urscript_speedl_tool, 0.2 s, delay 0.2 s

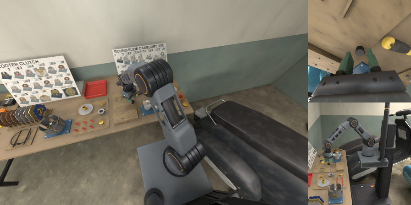R -167 604 482, 0 100 0, 42 0 91, 38. Base. Head -17 54. Camera 650, 0 80 59, 100 0 0

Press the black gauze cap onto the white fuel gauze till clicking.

speedl(in_tool([0.003, 0.004, 0.031, 0.00, 0.00, 0.00]), a=5)
rq_move(152)
set_base([0.000, 0.000, 0.00])
set_head([0.00, 0.00])
